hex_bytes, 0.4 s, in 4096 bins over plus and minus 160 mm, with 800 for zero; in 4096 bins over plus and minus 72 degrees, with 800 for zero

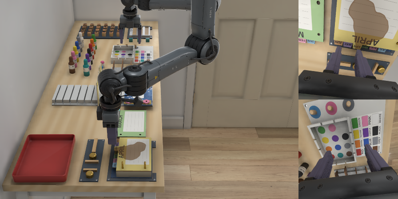R -86 781 1764, 0 100 -4, 100 0 -1, 75. L -116 810 1043, 0 100 1, -1 1 -100, 33. Base. Camera 872, 0 54 84, 100 -1 0

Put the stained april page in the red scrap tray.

80080080080080080032B8208DF82A800800800A6A800800800
